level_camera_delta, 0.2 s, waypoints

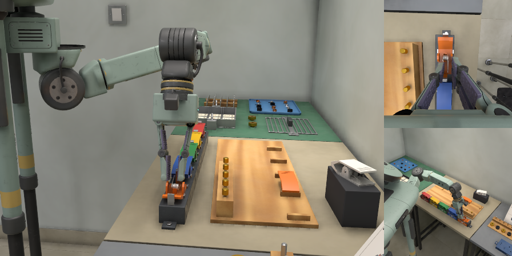R -31 281 761, -3 95 -30, -100 0 9, 16. Base. Camera 350, 0 25 97, 100 -1 0

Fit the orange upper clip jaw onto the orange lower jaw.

R500500500500500500492 B500500500
